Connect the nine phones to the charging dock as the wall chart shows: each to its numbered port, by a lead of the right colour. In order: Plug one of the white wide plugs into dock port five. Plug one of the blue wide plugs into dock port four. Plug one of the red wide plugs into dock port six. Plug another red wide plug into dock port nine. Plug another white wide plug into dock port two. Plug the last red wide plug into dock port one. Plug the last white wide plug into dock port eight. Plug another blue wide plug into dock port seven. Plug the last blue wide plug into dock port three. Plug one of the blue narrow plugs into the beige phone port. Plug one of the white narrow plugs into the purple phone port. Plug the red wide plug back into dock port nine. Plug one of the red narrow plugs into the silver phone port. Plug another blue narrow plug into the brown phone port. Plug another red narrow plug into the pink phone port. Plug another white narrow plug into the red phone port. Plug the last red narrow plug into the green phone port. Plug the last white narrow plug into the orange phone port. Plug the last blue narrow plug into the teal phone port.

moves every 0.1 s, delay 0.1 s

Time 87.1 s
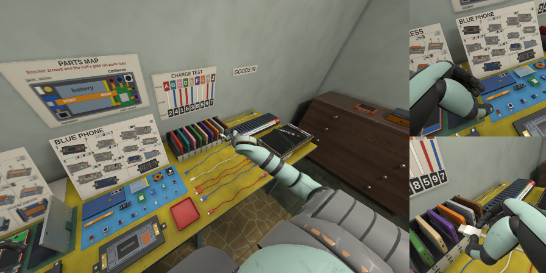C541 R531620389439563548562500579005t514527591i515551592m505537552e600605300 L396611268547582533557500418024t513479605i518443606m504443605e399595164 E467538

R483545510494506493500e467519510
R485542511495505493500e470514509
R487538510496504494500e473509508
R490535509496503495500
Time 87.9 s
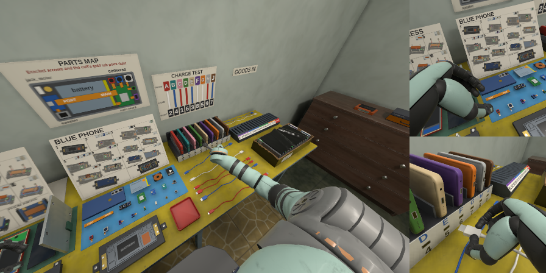C541 R521654397458578545571498570005t514527591i515551592m505537552e575616307 L397611268547582533557500418024t513479605i518443606m504443605e400595164 E467538

R495514508
R496509507
R498504504
R499500502
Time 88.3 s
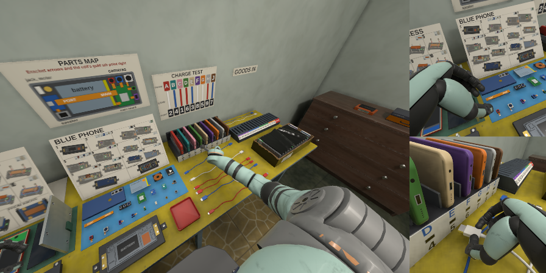C541 R518660401459579545571498570005t514527591i515551592m505537552e570616310 L397611268547582533557500418024t513479605i518443606m504443605e400595163 E467538

R500499500
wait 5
R501499499
hold
hold
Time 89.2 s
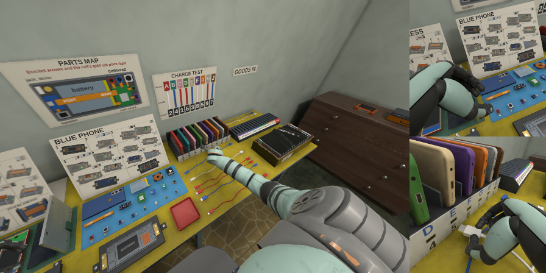C541 R518660401459579545572498570005t514527591i515551592m505537552e569616310 L397611268547582533557500418024t513479605i518443606m504443605e400595163 E467538

hold
R499499502502504502500e495500502
R497499505503508504500
R496499506504509504500
R496498505504509503500
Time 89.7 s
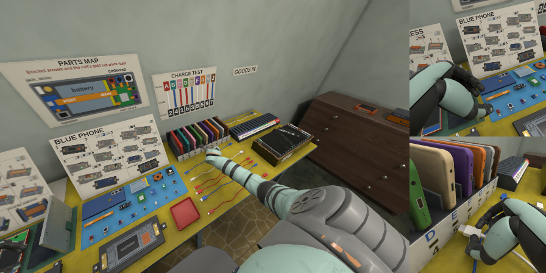C541 R517660403460576552578498563005t514527591i515551592m505537552e565616310 L397611268547582533557500418024t513479605i518443606m504443605e400595163 E467538

R498498502503506502500
R500499500
R500499501
R499499502
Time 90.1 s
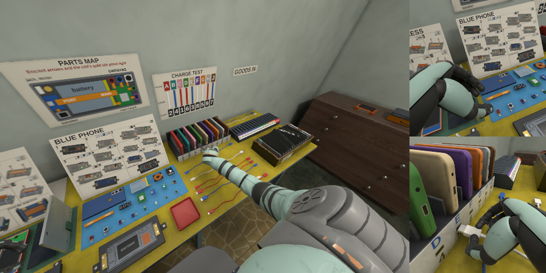C541 R516660404461574556581498559005t514527591i515551592m505537552e562617310 L397611268547582533557500418024t513479605i518443606m504443605e400595163 E467538

R500500502
R500501501
R501500501
R502500502t503517490i504482487
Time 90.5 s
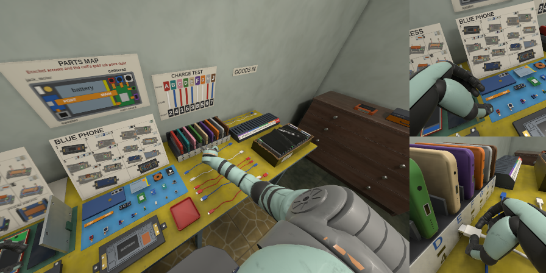C541 R516661405461574556581498559005t513527591i515551592m505537552e561617311 L397611268547582533557500418024t513479605i518443606m504443605e400595164 E467538

R503499502499501499500
R503498501498503498500
R501497500496507497500
R499496499493511496500
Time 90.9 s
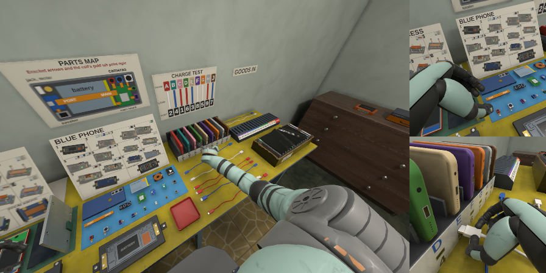C541 R517661406465576555583498556005t513526590i516550592m505537552e560616312 L397611268547582533557500418024t513479605i518443606m504443605e400595164 E467538

R497496499493512495500
R497496499494510496500
R498497500497504499500
R499498501500499500500
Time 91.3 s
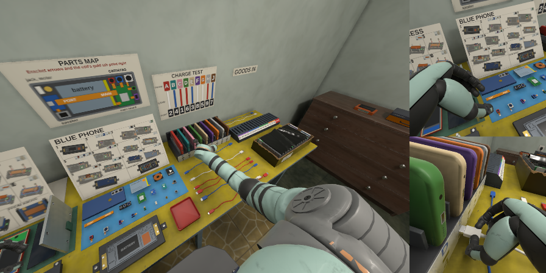C541 R516660405477582552590497544005t513526590i515550592m505537552e550616313 L397611268547582533557500418024t513479605i518443606m504443605e400595164 E467538

R500499501501498501500
hold
hold
hold
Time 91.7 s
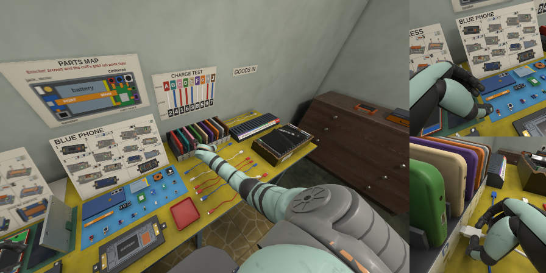C541 R515660405475582552589498546005t513526590i515550592m505537552e550616313 L397611268547582533557500418024t513479605i518443606m504443605e399595164 E467538

Rt505524485i505478482
Rt506525483i506477480
R499499502500503500500t506527482i506475479
R498499503500506500500
R497498504500507500500
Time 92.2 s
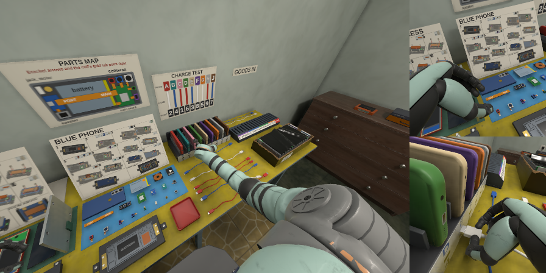C540 R515660405476582553590498544005t512526590i515550592m505537552e549616314 L397611268547582533557500418024t513479605i518443606m504443605e399595164 E467538

R497499505500507500500
R497499506500505500500
R497499507
hold
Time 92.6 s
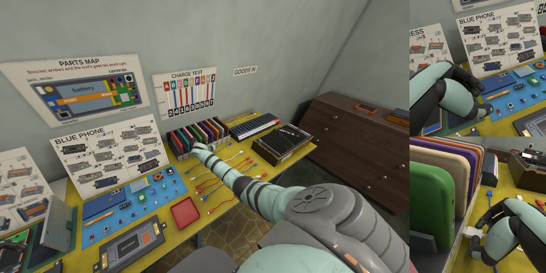C540 R514660407481582555593497536004t511527590i515550593m505537552e544614316 L397611268547582533557500418024t513479605i518443606m504443605e400595164 E467538

hold
L501498500
hold
hold
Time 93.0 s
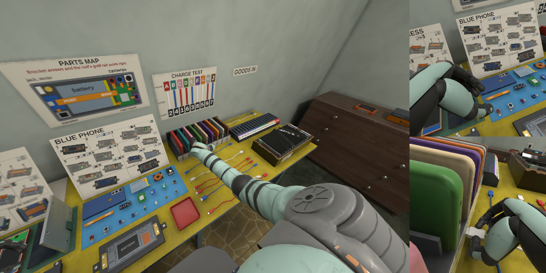C540 R514660407482582555593497536004t511527590i515550593m505537552e544613316 L397611268547582533557500418024t513479605i518443606m504443605e400595164 E467538

hold
R500499503502501501500
R499499504503502502500
R499499505504502503500
R499498505504501503500
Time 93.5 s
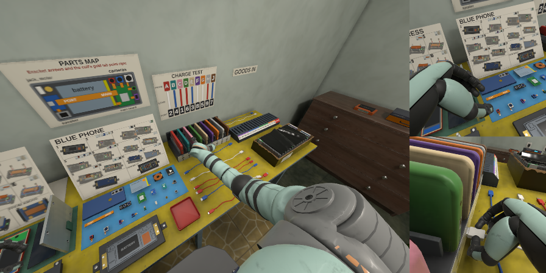C540 R514660408481580557594498534004t511527590i515550593m505537552e543613316 L397611268547582533557500418024t513479605i518443606m504443605e400595164 E467538

R500499504502501502500t509527481
hold
hold
R499498504
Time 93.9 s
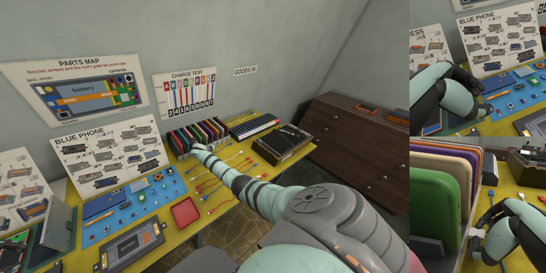C540 R514660408480578559594499533004t510527590i515550593m505537552e543614316 L396611268547582533557500418024t513479605i518443606m504443605e399595164 E467538

R499498505
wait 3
R500498502t506515492i503485491
R501498500t501500500i500499500
Rt500499500i500501500
R501497499500500500500t500498500i500502500e503499502
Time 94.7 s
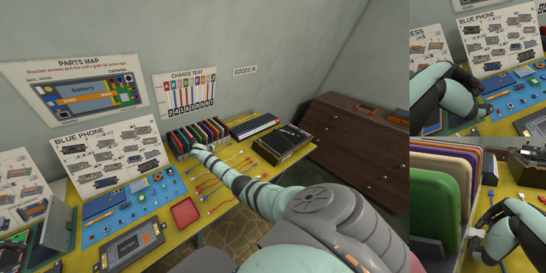C541 R514660408480578560594499533005t510527591i515550593m505537552e544614315 L397611268547582533557500418024t513479605i518443606m504443605e400595164 E467538

R503489492t500497500i500503500e507505494
R506480484500499500500t500497500i500503500e509514482
R507477479500494500500t501495500i499506499m500499504
R508479477500488500500t502497500m500499505
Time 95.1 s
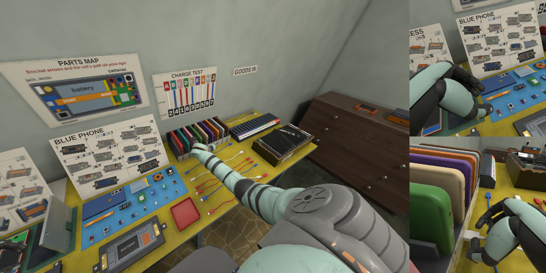C541 R515656404479578559594499534009t510524590i515553593m505537552e547617311 L397611268547582533557500418024t513479605i518443606m504443605e400595163 E467538

R507484476499484500500t503498500m500500505
R505489476499482500500m500500505
R504493476500481500500t502500500m500500505
R504495476500481500500m500500504e540500487
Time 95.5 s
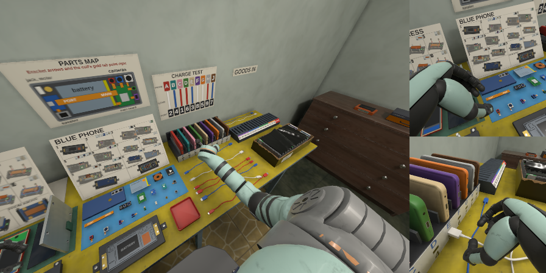C541 R517649394467578553584499554014t513521591i514558592m505537558e560622302 L397611268547582533557500418024t513479605i518443606m504443605e400595164 E467538

R504496475499481500500i500499500e541496489
R504497474499481500500m500500501
R504498474499480500500
R504499475499480500500
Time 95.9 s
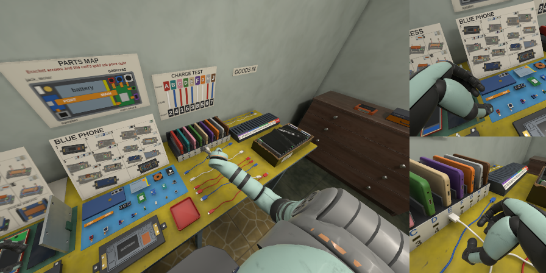C541 R518647383454579541566499575014t514521591i514558592m505537562e577621297 L397611268547582533557500418024t513479605i518443606m504443605e399595164 E467538

R504499475499481499500
R504499475499481499500e536480497
R504499475500480500500e536476500
R503499475500480500500e533475500
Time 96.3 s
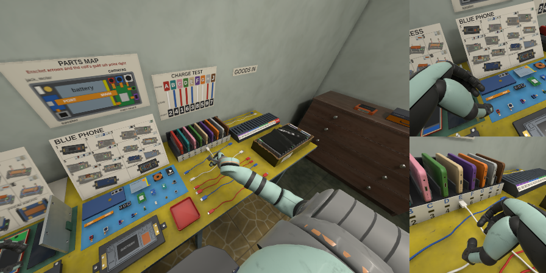C541 R519647371446580526542499591014t514521591i514557592m505536562e592615294 L396611268547582533557500418024t513479605i518443606m504443605e399595164 E467538

R503498475499481500500
R503499475499481500500
R503500476499481500500
R503500476499481500500
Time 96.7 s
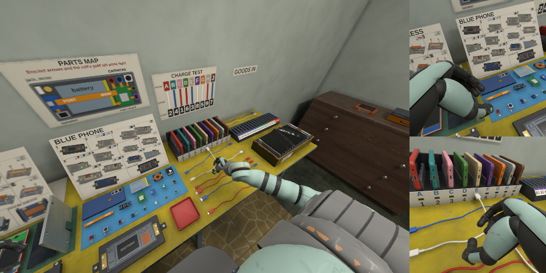C541 R519647360441580509514499599014t514521591i514557592m505536562e605604294 L396611268547582533557500418024t513479605i518443606m504443605e399595164 E467538

R503500476500481500500
R503501476500481499500
R503502476500480499500
R502504476500480499500
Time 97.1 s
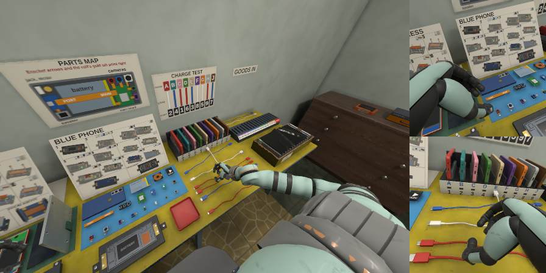C541 R520648349442581492485499599014t514521591i514557592m505536562e612592296 L396611268547582533557500418024t513479605i518443606m504443605e399595164 E467538

R499508478499481500500
R496512481499482500500
R493514485500483499500
R492515490500486499500
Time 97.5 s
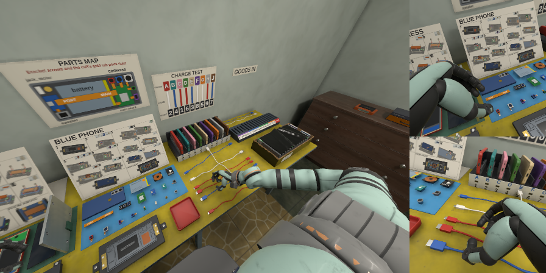C541 R520652339447581476458500591014t514521591i514557592m505536562e613583303 L396611268547582533557500418024t513479605i518443606m504443605e399595164 E467538

R495509495500492500500
hold
hold
hold
